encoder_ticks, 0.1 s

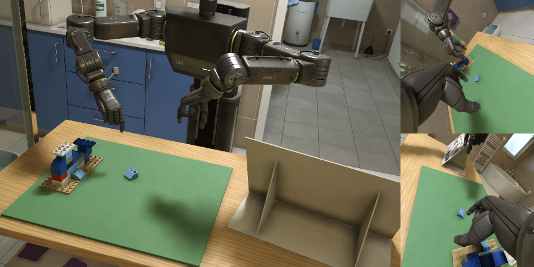R joints 91 34 -95 88 109 -51 -17, 544 -38 141, -14 5 -99, 41 91 -1, 35, tips 13 6 104, 13 72 105, 5 37 63, -8 34 55, -18 33 50. L joints 100 60 -94 100 117 -62 -47, 515 206 215, 12 2 -99, -17 99 0, 36, tips 12 -6 104, 12 -72 105, 6 -37 62, -8 -33 55, -18 -33 50. Torso joints 701. Base. Camera 1452 679 742, -80 -37 -47, -47 88 9
3080,2434,962,3044,3284,1465,1860,35,13,6,104,13,72,105,5,37,63,-8,34,55,-18,33,50,3183,2735,983,3186,3377,1338,1508,36,12,-6,104,12,-72,105,6,-37,62,-8,-33,55,-18,-33,50,701,0,0,2048

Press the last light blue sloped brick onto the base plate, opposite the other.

3015,2280,970,2844,3329,1466,1753,35,13,6,104,13,73,105,5,36,62,-8,34,55,-17,33,50,3246,2815,978,3196,3418,1262,1567,36,13,-6,104,12,-72,105,6,-37,62,-8,-33,55,-18,-33,49,704,0,0,2048
